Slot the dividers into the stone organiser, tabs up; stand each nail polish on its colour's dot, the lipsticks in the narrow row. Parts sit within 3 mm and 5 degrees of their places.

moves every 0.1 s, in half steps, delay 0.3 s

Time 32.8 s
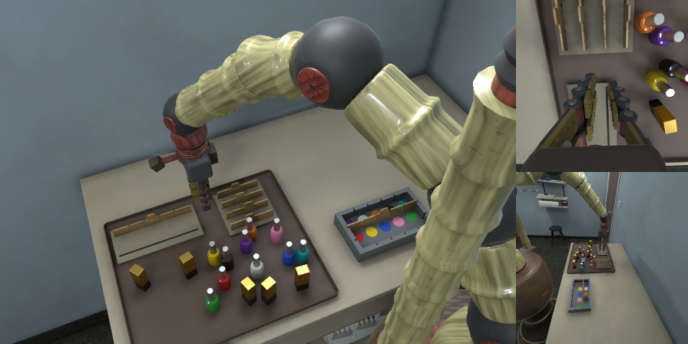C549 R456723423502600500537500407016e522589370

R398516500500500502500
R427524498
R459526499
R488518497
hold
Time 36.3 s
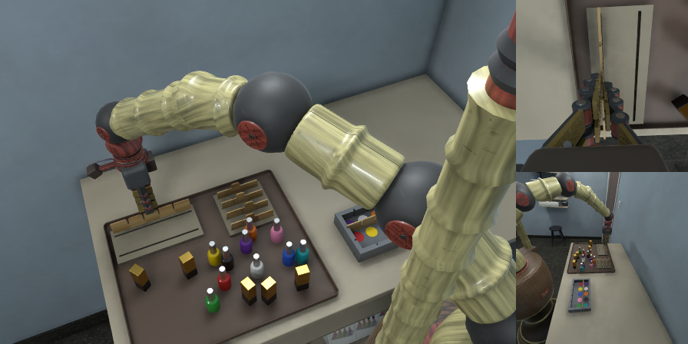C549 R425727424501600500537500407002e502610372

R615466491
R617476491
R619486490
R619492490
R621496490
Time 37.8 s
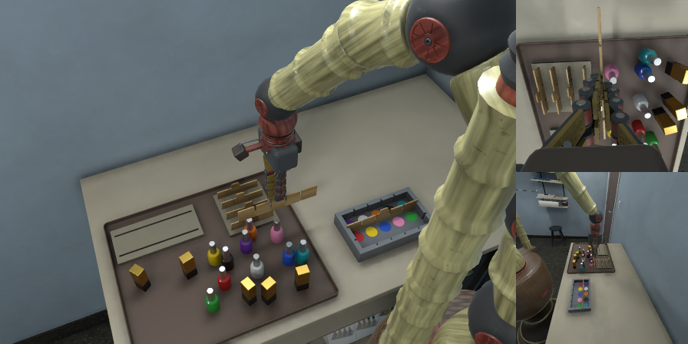C549 R506712418500600500537500407002e550570360

R619496490
R621498492
R621502492
R619510490
R617516491
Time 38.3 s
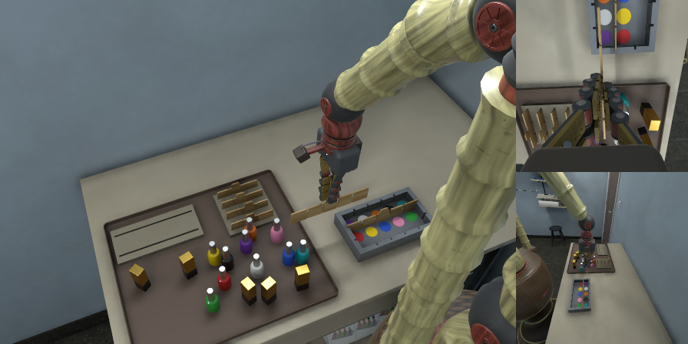C549 R536712416500600500537500407002e564565356

R610532492
R600544491
R567548492
R535540498
R511524498
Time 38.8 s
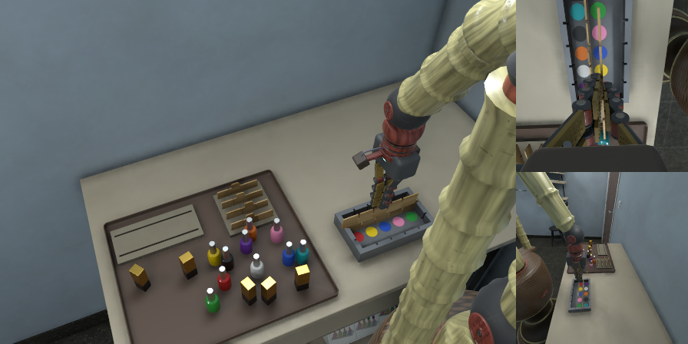C549 R564718414499600499537500407002e576564354

hold
hold
hold
R504498499
hold
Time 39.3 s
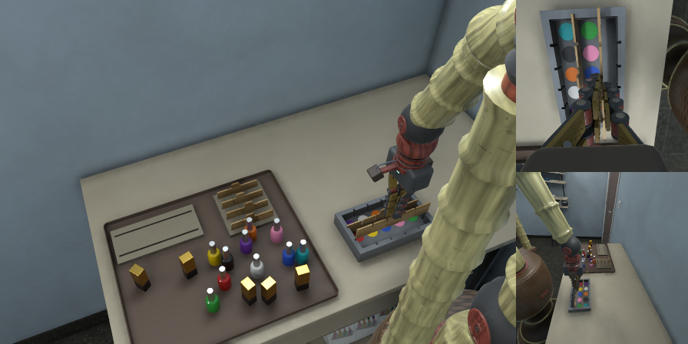C549 R570725414501600500537499407002e578567360

hold
R502498500
hold
R502498498
hold
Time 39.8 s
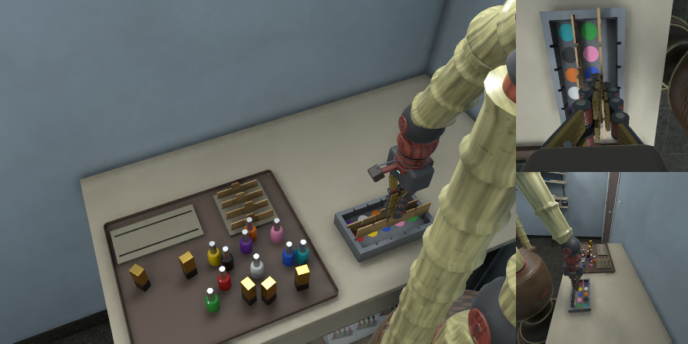C549 R571725414501600500537499407002e578567360

hold
R501502496502500500500
R499506496504500499500
R499506494
R501502496502500498500
R503500497502498498500
hold
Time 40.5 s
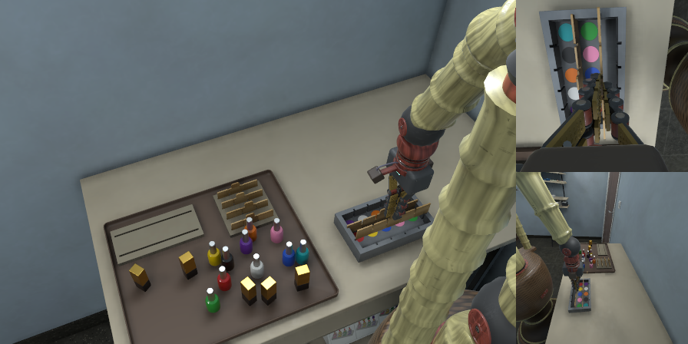C549 R570726414501600501537500407002e577568361

R500498498500500498500
R500498500500504498500
R498500500500502500500
R498500498
R501500496500498502500
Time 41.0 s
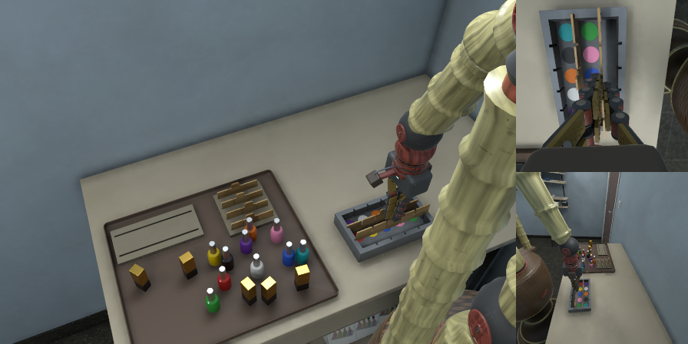C549 R570727413503600502537501407002e577568361

R503500497500500502500
R503500497499502504500
hold
R502498498500500502500
R502498500500496500500
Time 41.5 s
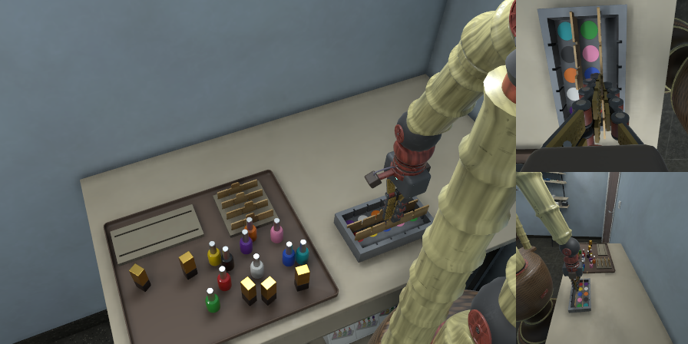C549 R570728413502600502537501407002e577568361

R502500500500498502500
R504502499
hold
hold
Re499496524
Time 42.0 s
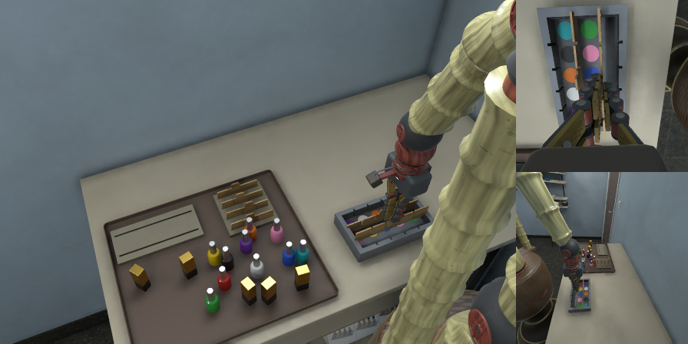C549 R570728413500600501537501407002e577569362

hold
hold
hold
R503498497500500500500
hold
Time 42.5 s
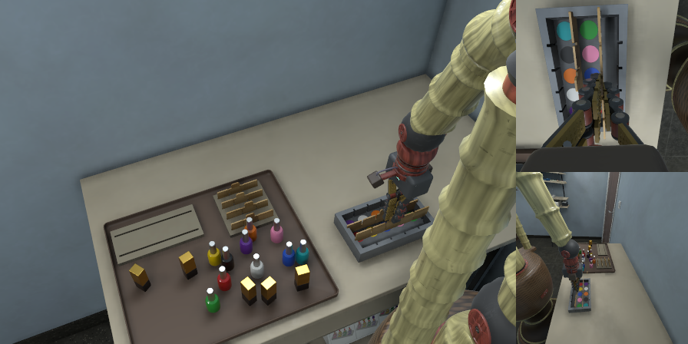C549 R570729413500600501537501407002e577568364

R501496496
R501496496
hold
hold
R503506497
R503514497
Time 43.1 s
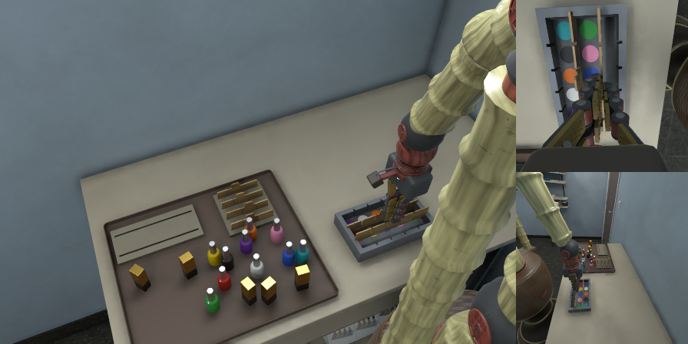C549 R570729413500600501537501407002e577568363

R503520497
R501520496
R501516496
R501510496
R503504497
hold
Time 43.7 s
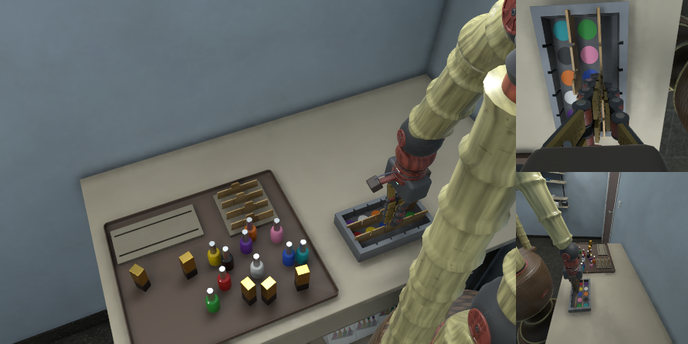C549 R570732413500600502537501407002e577570366

hold
R503504497498500500510
R503504497498500500507
hold
hold
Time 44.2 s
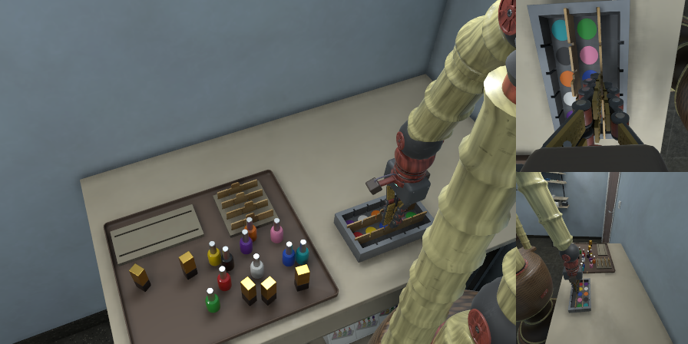C549 R570733413500600502537502407002e577571367

hold
hold
hold
hold
hold
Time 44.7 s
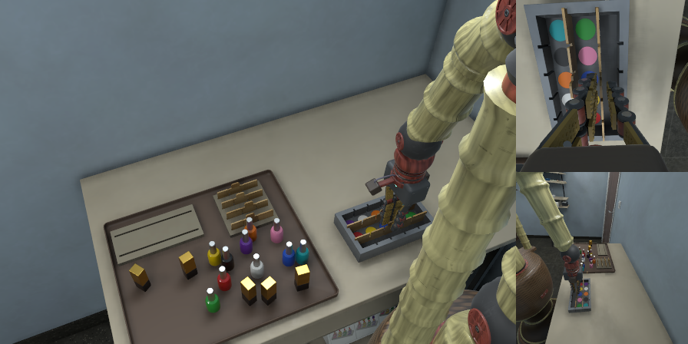C549 R570734413500600501537501407013e576571368

hold
R500496500
hold
R500496500
hold
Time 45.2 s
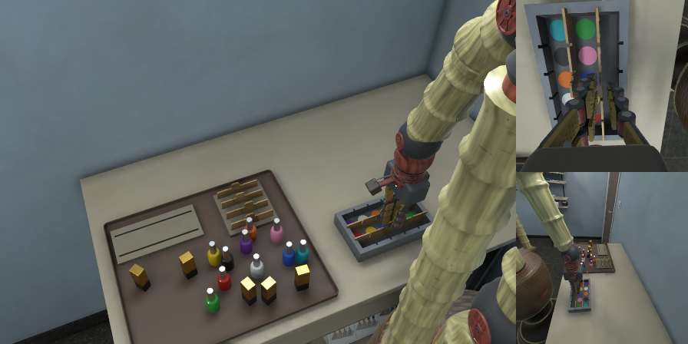C549 R570734413500600501537501407013e576571368

hold
R502480498
R496460501502500500503
R465442509
R433440518
R404452526
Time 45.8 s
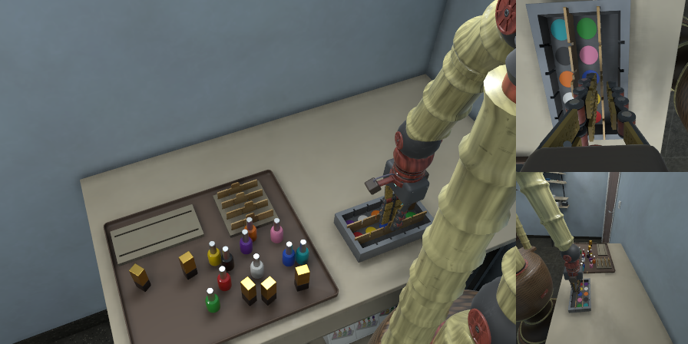C549 R570733413500600501537500407013e576571368

R391470531498500502500
R387484530
R386490532
R387492530
R385496530500500502500
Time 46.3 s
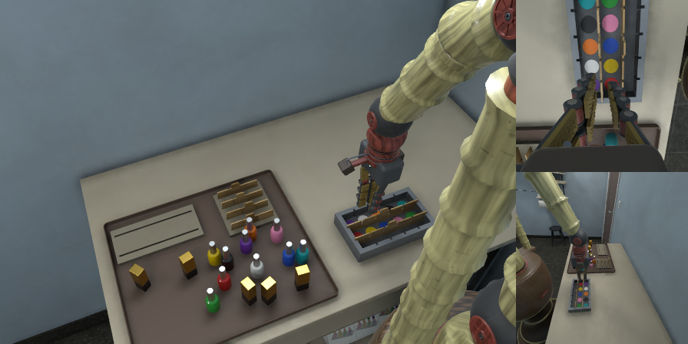C549 R553722418501600502537501407016e570567361

R385496530
R384498532
R385498530
R385500530
R387502530
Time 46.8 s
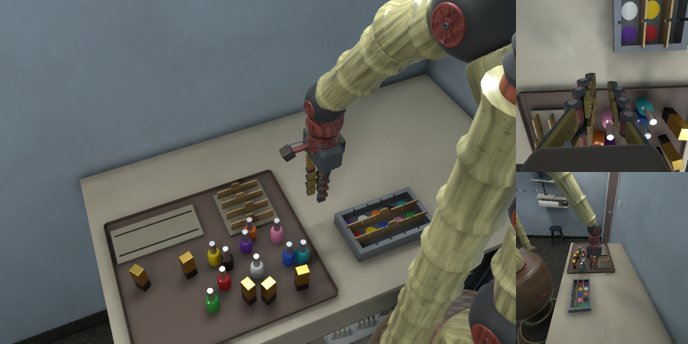C549 R524720426501600501537500407016e556572367

R387510530500500502500
R391518529
R400528525
R429534517
R461534508
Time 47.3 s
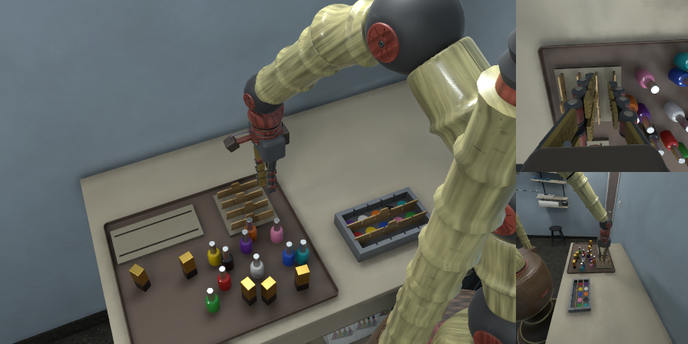C549 R495721434501600500537500407016e541580374

R489520502
R500504500
hold
hold
hold
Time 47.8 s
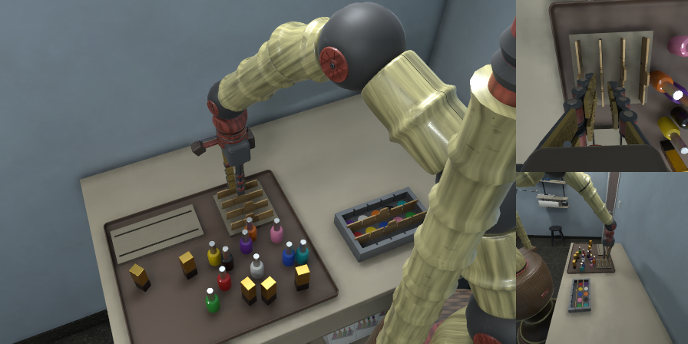C549 R479729439501600500537499407016e530590379

R502512498
R504524499
R505532497
R503526497500498502484
R503516497
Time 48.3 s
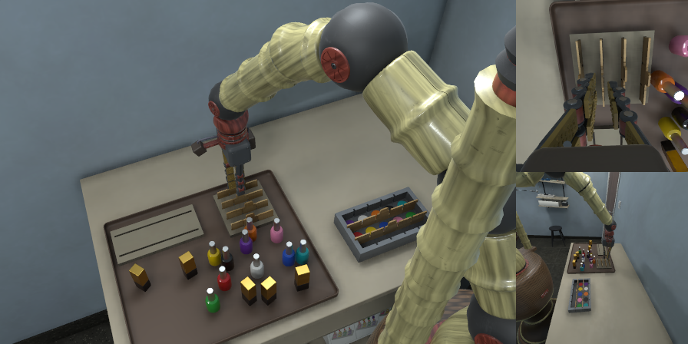C549 R479730439500600500537500407016e530591380

R502502498500500500500
hold
hold
hold
hold
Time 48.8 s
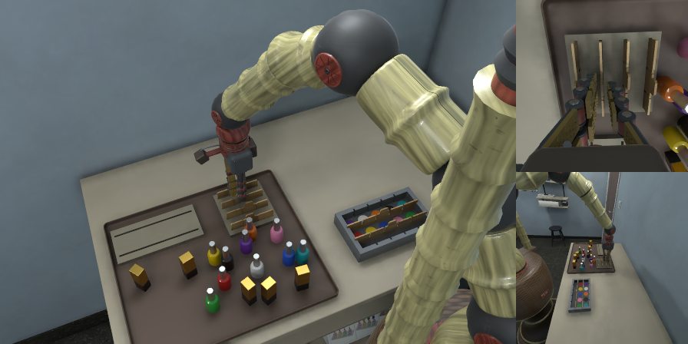C549 R479736439500600500538500407010e529594382

hold
R502494498
R502488498
R502478498
R502462498
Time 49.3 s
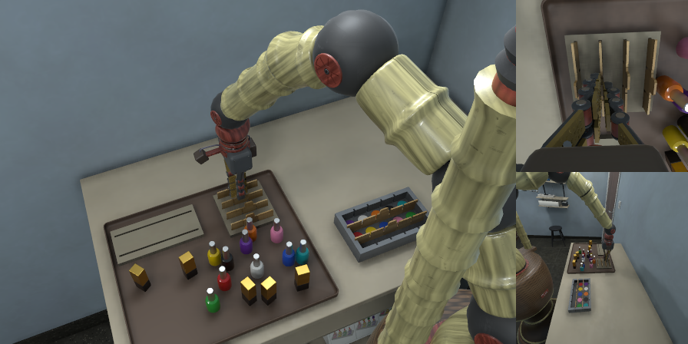C549 R479736439501600500537499407002e529594382

R505446497
R522432493500494500500
R546426486500484500500
R576438480500470500500
R598458473498460500500
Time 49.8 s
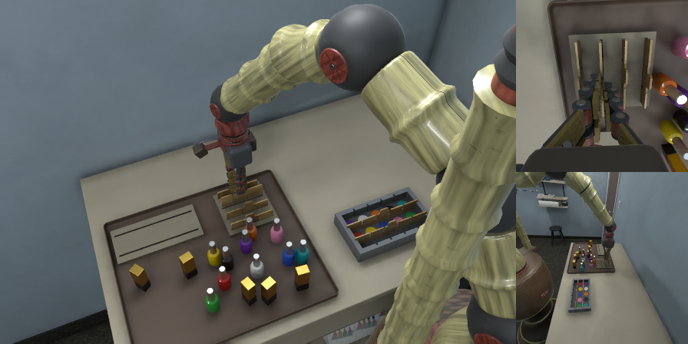C549 R479730439500600500537500407002e531590380

R609478469498448498500
R609486471498440498500
R611494469500434498500
R611496469500430498500
R614496468500428498500
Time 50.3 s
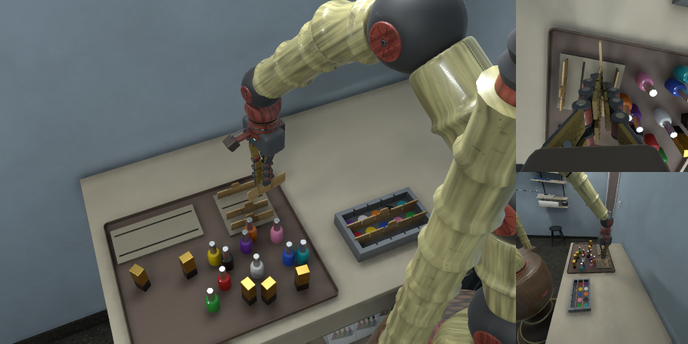C549 R498717434499600500561501421002e544577372

R611496469500428498500
R611498469498428498500
R611500469498430498500
R613502470500434498500
R613504470500440498500
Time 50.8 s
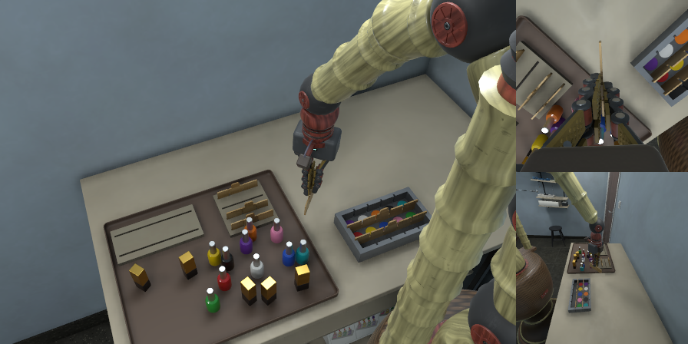C549 R526717427499600501595501470002e559570365

R609510469501448496500
R601516471501456496500
R574522480501470496500
R546524488500484498500
R522516495
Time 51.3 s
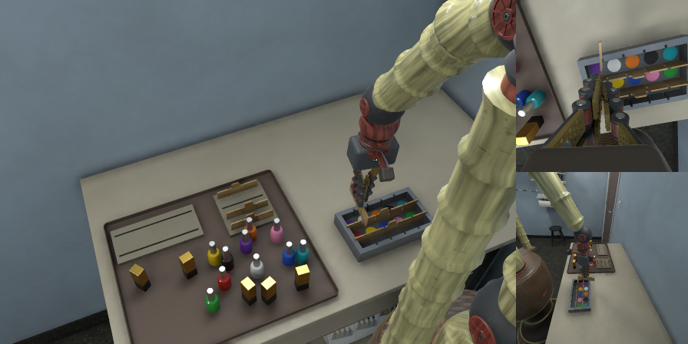C549 R553719419499600500597501524002e572566360

hold
hold
hold
R501504496498500498500
R501512496498502498500
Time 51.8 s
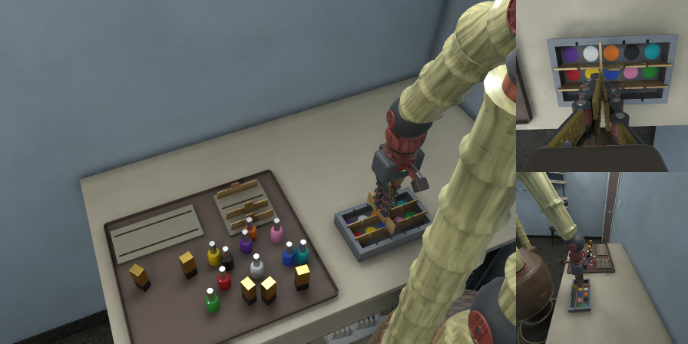C549 R564723417500600500593500538002e575567361

R501518496
R501516496
R501510496
R503504497
R506502499
